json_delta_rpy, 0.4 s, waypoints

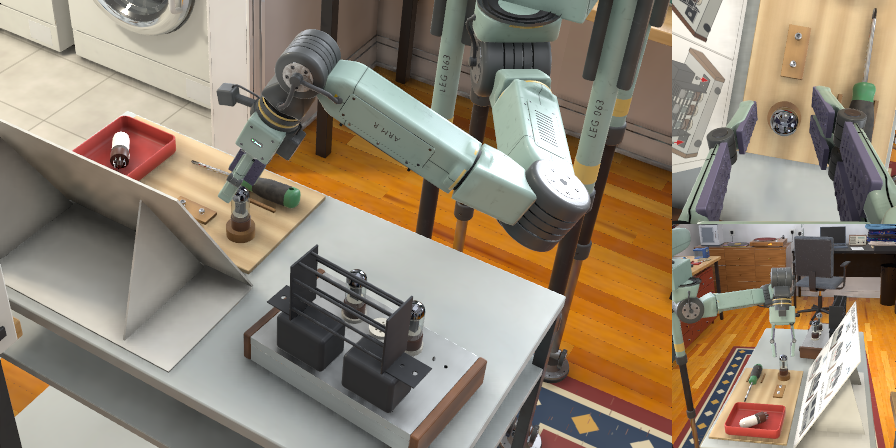R 631 -261 111, 4 -42 -91, -100 -9 0, 46. Base. Camera 1631 356 1037, -69 -32 -65, -45 89 4

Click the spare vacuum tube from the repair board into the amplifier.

{"arm": {"position": {"x": -0.5, "y": 0.4, "z": -47.8}}, "base": {"forward": 0.0, "left": 0.2, "turn_left": 0.0}}
